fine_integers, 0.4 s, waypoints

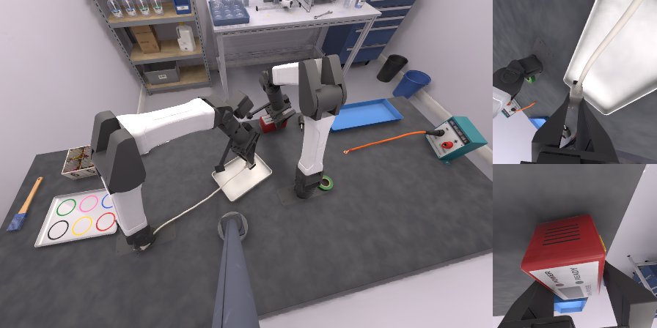R 417 -312 26, 3 -40 -92, 100 10 -1, 75. L 197 -118 98, -22 -51 -83, 74 47 -48, 18. Camera -97 -19 628, 47 -14 -87, -28 -96 0
41715,-31206,2609,18923,20900,-4083,7489,19694,-11829,9835,13247,26663,-8993,1758

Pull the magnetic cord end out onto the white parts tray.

41640,-30357,5192,18948,20868,-4067,7489,20703,-11708,7463,13855,26327,-8928,1599
